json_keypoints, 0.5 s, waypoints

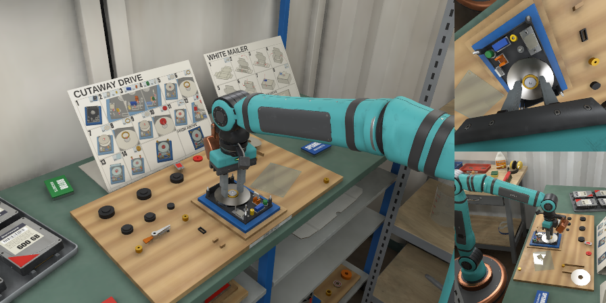R 621 -112 59, 0 0 -100, 43 90 0, 36. Base. Camera 170 556 647, 50 -71 -51, -81 -58 1
{"arm": {"points": [621.0, -111.9, 179.2, 608.8, -137.2, 59.2, 632.8, -86.5, 59.2]}, "base": [0.0, 0.0, 0.000]}

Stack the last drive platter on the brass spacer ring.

{"arm": {"points": [652.8, -188.0, 206.6, 652.8, -238.1, 84.7, 655.1, -129.6, 88.5]}, "base": [0.0, -0.1, 0.000]}
